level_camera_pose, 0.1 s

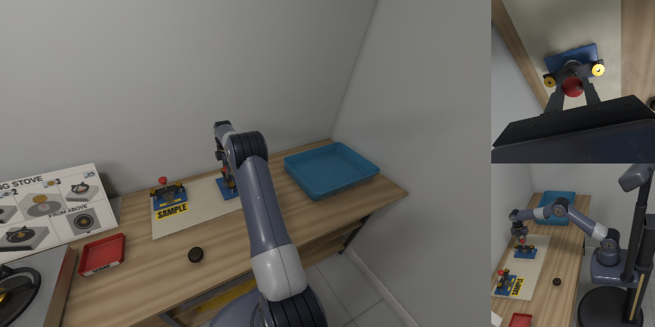R -94 612 682, 0 100 0, 43 0 -90, 36. Base. Camera 759, 0 65 76, 100 0 0
R477653420500600500543500410036 B500500500

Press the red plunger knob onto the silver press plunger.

R477656420500600500543499410027
